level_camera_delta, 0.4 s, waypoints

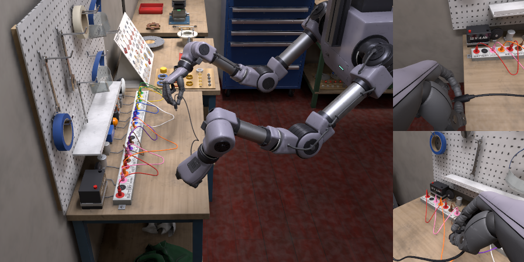R -80 805 1392, 11 87 -49, -94 -7 -33, 3, tips 15 37 124, 21 55 125, 5 55 125, -12 43 55, -28 40 51. L -8 835 977, 12 88 46, 89 -30 34, 1, tips 15 -34 108, 22 -56 109, 5 -44 63, -12 -43 56, -28 -40 51. Base. Camera 1000, 0 56 83, 100 0 0

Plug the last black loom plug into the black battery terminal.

R500500500500500500497t502519493i499491497m500492496r500500500l500499500 L498500500500500500499t502494498i500505497m500500501r500500500l500500501 B500500500
